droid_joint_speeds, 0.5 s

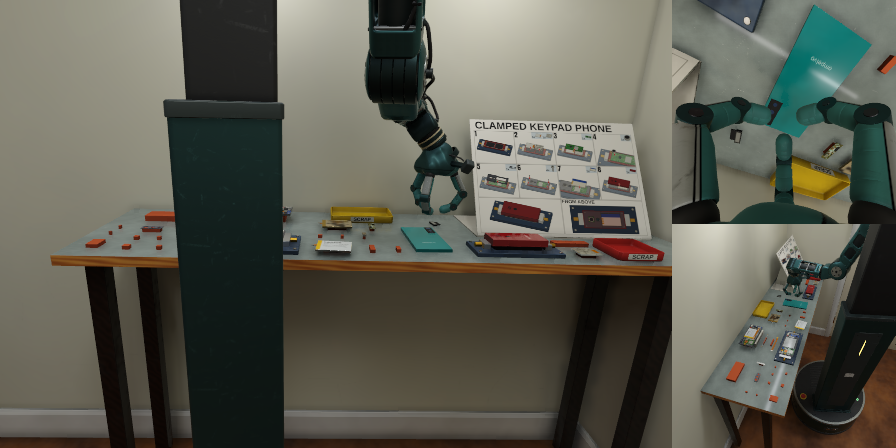R joints -60 14 72 -40 -77 -99, 339 307 59, 0 0 -100, -96 26 0, 29, tips 0 -23 137, 20 11 136, -20 11 136. Torso joints 790. Base. Camera -130 -541 296, 26 93 -28, 96 -26 3

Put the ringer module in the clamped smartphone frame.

[0.00, 0.00, 0.00, 0.00, 0.00, 0.00, 0.80, 0.000, 0.000, 0.000, 0.000, 0.000, 0.000, 0.000, 0.000, 0.000, 0.000, 0.185, 0.024, 0.543]
